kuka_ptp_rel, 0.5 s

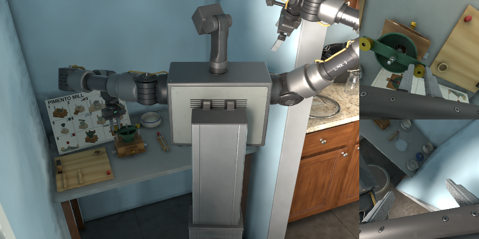R joints 32 138 50 135 -43 62 118, 218 -225 714, 52 20 -83, 85 -22 48, 110. L joints 81 72 -105 104 -68 -8 158, 401 506 158, 0 0 -100, -60 80 0, 22. Torso joints 899. Base. Camera -1101 55 1201, 83 6 -55, 6 -100 -3

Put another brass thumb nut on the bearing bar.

R: PTP_REL {A1 -0.06, A2 0.02, A3 -0.03, A4 -0.01, A5 0.00, A6 -0.05, A7 -0.03}
L: PTP_REL {A1 -0.46, A2 -0.29, A3 -0.02, A4 -0.29, A5 0.43, A6 -0.17, A7 -0.04}
L: GRIP(0.0)
